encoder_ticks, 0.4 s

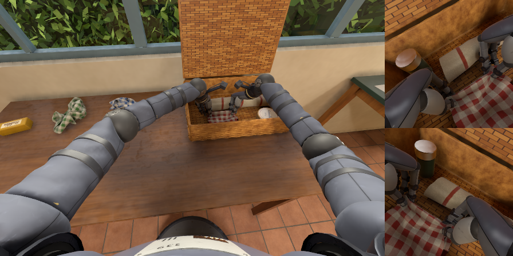R joints 56 27 -46 58 64 -69 8, 667 -205 42, -29 22 -93, 94 25 -24, 0, tips 14 38 124, 21 51 126, 4 53 125, -12 47 121, -27 69 109. L joints 69 -1 -78 49 57 -59 57, 654 -92 41, -24 -29 -93, -97 3 24, 0, tips 14 -37 125, 21 -51 126, 4 -54 125, -12 -47 121, -27 -49 109. Torso joints 690. Base. Head 0 52. Camera 126 0 594, 62 0 -79, 0 -100 0
2689,2360,1523,2703,2779,1259,2137,0,14,38,124,21,51,126,4,53,125,-12,47,121,-27,69,109,2835,2036,1164,2601,2699,1378,2696,0,14,-37,125,21,-51,126,4,-54,125,-12,-47,121,-27,-49,109,690,0,0,2048,2049,2639

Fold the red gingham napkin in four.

2708,2326,1518,2624,2779,1268,2101,0,17,55,118,20,38,120,4,49,123,-12,47,121,-27,69,109,2850,2004,1129,2510,2766,1414,2647,0,16,-49,122,20,-43,123,4,-52,124,-12,-47,121,-27,-49,109,690,0,0,2048,2049,2639
